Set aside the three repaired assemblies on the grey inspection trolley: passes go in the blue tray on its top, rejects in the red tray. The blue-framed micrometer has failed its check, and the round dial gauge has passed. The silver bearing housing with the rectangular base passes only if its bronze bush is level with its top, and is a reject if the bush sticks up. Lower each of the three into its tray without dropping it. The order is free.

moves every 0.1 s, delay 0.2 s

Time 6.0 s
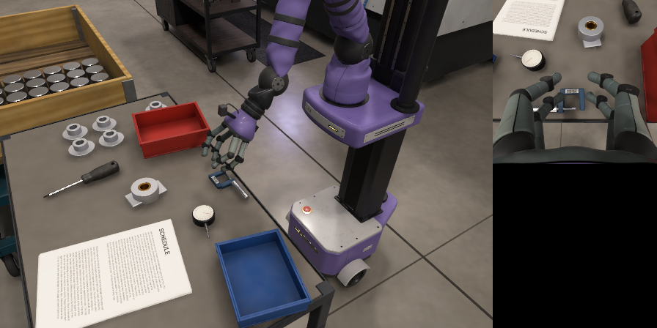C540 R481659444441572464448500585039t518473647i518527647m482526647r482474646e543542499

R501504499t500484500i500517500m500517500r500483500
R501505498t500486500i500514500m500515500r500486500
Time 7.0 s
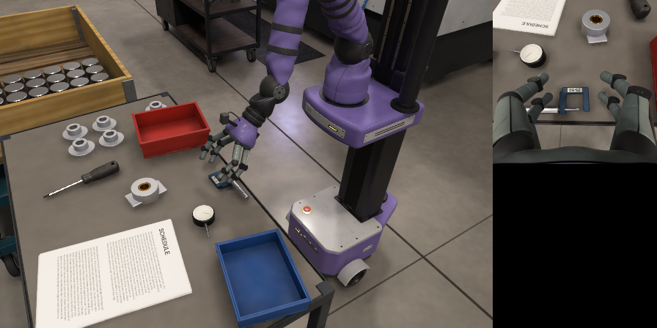C540 R481664442441572463447500585078t518453647i518547647m482547647r482454647e539545497

hold
R500500500
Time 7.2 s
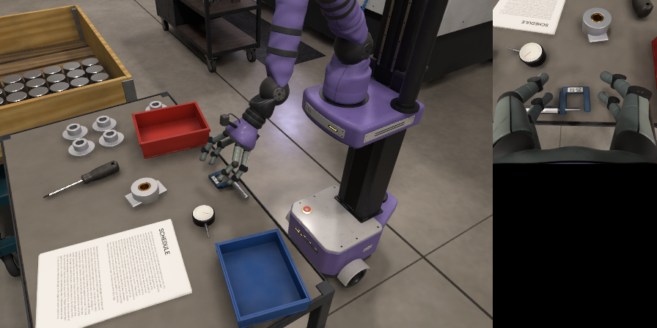C540 R481665442441572463446500584078t518453647i518547647m482547647r482453647e539545496

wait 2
R500507500
R500514500
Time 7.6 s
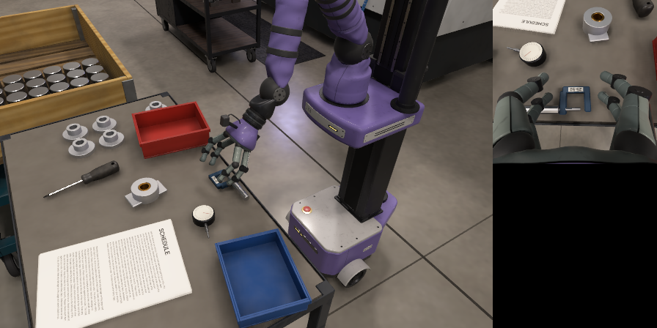C540 R482665442441572463446500584078t518453647i518547647m482547647r482453647e539545496

R500514499
R500510500500501500500
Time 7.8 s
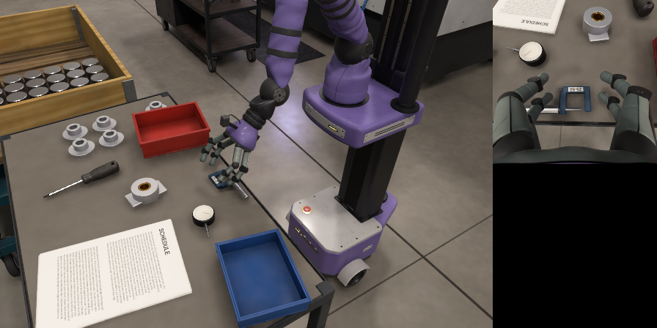C540 R482666442441572463446500584078t518453647i518547647m482547647r482453647e538546495

R500505500
hold
